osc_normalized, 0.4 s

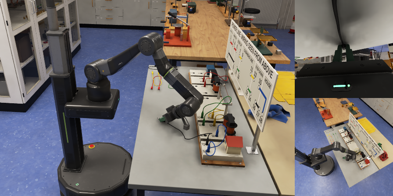R 466 -239 17, -57 48 -67, -64 -77 0, 11. Base. Camera 452 -1514 854, -5 87 -49, 100 7 2

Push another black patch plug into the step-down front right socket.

[0.097, -0.087, 0.381, -0.039, -0.379, 0.018, 1.00, 0.000, 0.000, 0.000]
